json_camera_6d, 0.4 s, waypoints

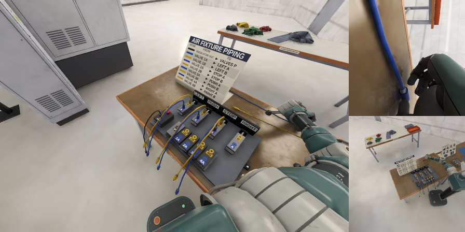R 731 69 661, 52 83 20, 73 -55 41, 15, tips 17 26 106, 18 68 108, 6 44 74, -10 40 66, -22 39 59. Base. Head -23 50. Camera 1423, 0 -63 -77
{"arm": {"position": [0.731, 0.069, 0.661], "rotation": [-0.450, 0.068, 0.891, 0.727, -0.551, 0.409], "gripper": 0.015, "thumb": [0.017, 0.026, 0.106], "index": [0.018, 0.068, 0.108], "middle": [0.006, 0.044, 0.074], "ring": [-0.010, 0.040, 0.066], "little": [-0.022, 0.039, 0.059]}, "base": [0.000, 0.000, 0.000], "head": [-0.398, 0.880]}

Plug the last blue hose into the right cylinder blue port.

{"arm": {"position": [0.731, 0.074, 0.668], "rotation": [-0.450, 0.069, 0.890, 0.726, -0.552, 0.410], "gripper": 0.015, "thumb": [0.017, 0.025, 0.106], "index": [0.018, 0.068, 0.108], "middle": [0.006, 0.044, 0.073], "ring": [-0.010, 0.041, 0.066], "little": [-0.021, 0.039, 0.059]}, "base": [0.000, 0.000, 0.000], "head": [-0.397, 0.878]}
